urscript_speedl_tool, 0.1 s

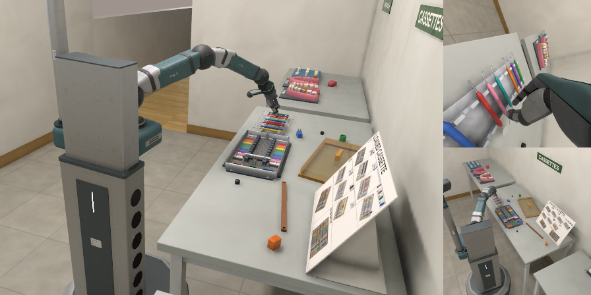R 320 586 1769, 43 88 -20, 29 7 95, 4, tips 15 33 124, 15 61 125, 6 43 74. Base. Camera 656, 3 41 91, 100 -7 0

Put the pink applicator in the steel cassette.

speedl(in_tool([0.063, 0.022, 0.042, -0.03, -0.01, -0.07]), a=5)
rq_move(244)
set_thumb([0.000, 0.000, 0.000])
set_index([0.000, 0.000, 0.000])
set_middle([0.000, 0.000, 0.000])
set_base([0.000, 0.000, 0.00])
